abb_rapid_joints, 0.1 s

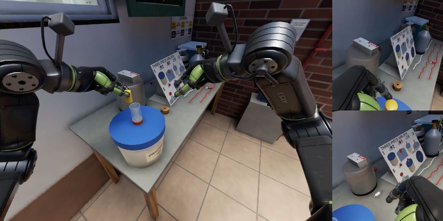R joints 80 39 -38 123 -112 95 -83, 448 -78 329, 14 67 -73, 98 -21 0, 34, tips 15 13 124, 15 80 125, 7 44 74, -10 40 66, -21 39 60. L joints 68 33 -23 124 62 -99 90, 458 91 320, 15 -72 -68, -98 -20 0, 10, tips 15 -28 124, 15 -61 125, 7 -45 63, -10 -43 56, -22 -42 51. Torso joints 308. Base. Head -5 38. Camera 108 -8 509, 78 -7 -62, -9 -100 0
T_ROB_R: MoveAbsJ [80.5,39.0,-37.8,123.4,-112.1,94.6,-82.9], vmax, fine, tool0;
T_ROB_R: g_MoveTo 33.6;
T_ROB_R: Set_thumb [15.1,13.3,124.2];
T_ROB_R: Set_index [15.4,79.8,125.3];
T_ROB_R: Set_middle [6.6,43.9,74.2];
T_ROB_R: Set_ring [-9.7,40.1,65.8];
T_ROB_R: Set_little [-21.3,38.8,59.6];
T_ROB_L: MoveAbsJ [67.6,32.9,-23.4,123.9,61.8,-99.3,89.6], vmax, fine, tool0;
T_ROB_L: g_MoveTo 9.8;
T_ROB_L: Set_thumb [15.3,-28.3,124.4];
T_ROB_L: Set_index [15.4,-61.1,125.5];
T_ROB_L: Set_middle [6.8,-45.1,62.9];
T_ROB_L: Set_ring [-9.9,-42.9,55.9];
T_ROB_L: Set_little [-21.7,-41.6,50.7];
Set_torso [308.5];
Set_base [0.0,0.0,0.0];
Set_head [-5.1,38.3];

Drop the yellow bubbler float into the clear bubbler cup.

T_ROB_R: MoveAbsJ [80.3,39.1,-37.8,123.5,-112.2,94.4,-82.9], vmax, fine, tool0;
T_ROB_R: g_MoveTo 33.2;
T_ROB_R: Set_thumb [14.8,12.9,124.3];
T_ROB_R: Set_middle [6.6,43.2,73.5];
T_ROB_R: Set_ring [-9.8,40.0,65.3];
T_ROB_R: Set_little [-21.1,38.8,59.7];
T_ROB_L: MoveAbsJ [69.6,33.4,-27.3,125.9,62.0,-98.3,94.3], vmax, fine, tool0;
T_ROB_L: g_MoveTo 0.0;
T_ROB_L: Set_thumb [16.2,-40.2,121.7];
T_ROB_L: Set_index [17.5,-50.2,122.5];
T_ROB_L: Set_middle [6.8,-45.2,63.0];
T_ROB_L: Set_ring [-10.0,-43.2,55.7];
T_ROB_L: Set_little [-21.0,-40.7,51.4];
Set_torso [309.6];
Set_base [-0.2,0.0,0.0];
